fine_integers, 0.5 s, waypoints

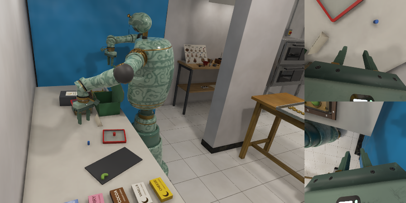R 422 -339 220, 1 0 -100, 88 -48 0, 31. L 284 470 96, 0 1 -100, 38 92 1, 49. Base. Camera -213 1455 715, 11 -91 -40, -98 -16 10
42167,-33937,21957,27024,16020,121,3112,28379,46999,9641,-6083,-30766,-176,4885,0,0,0

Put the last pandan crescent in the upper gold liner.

42178,-33938,21953,27016,16017,110,3112,17565,63123,7624,-5840,-30768,-186,4885,-4,17,-1
